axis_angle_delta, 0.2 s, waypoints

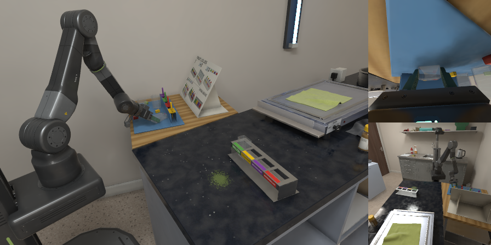R 580 143 827, 73 8 -67, -11 99 1, 53. Base. Camera 4 -862 1366, 55 70 -45, 76 -64 -8

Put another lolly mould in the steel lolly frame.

position: -1.6 0.2 2.6; gripper: 4.3
base: 0.0 0.0 0.0
